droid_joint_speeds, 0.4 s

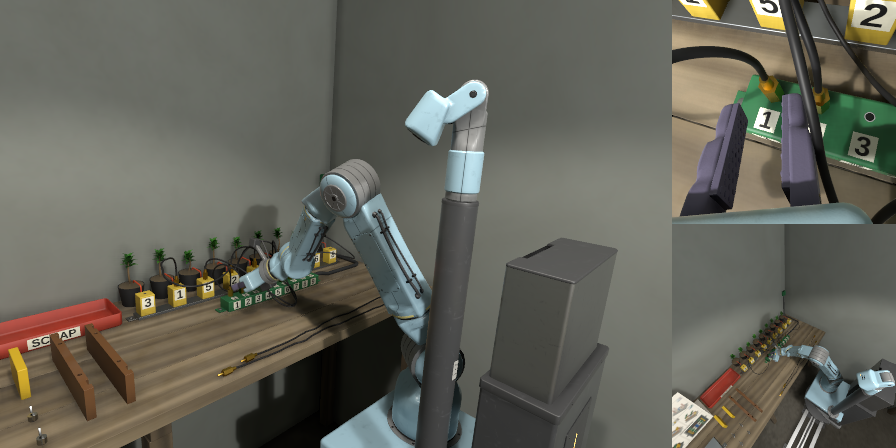R joints -50 25 -48 126 123 43 35, 590 147 73, 78 36 -50, 42 -91 0, 24. Torso joints 327. Base. Camera -342 725 510, 68 -69 -23, -70 -71 5

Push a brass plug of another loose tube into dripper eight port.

[-0.08, -0.69, 0.13, -0.12, -0.74, -0.91, 0.85, 0.66, -0.001, 0.000, 0.000, 0.000]
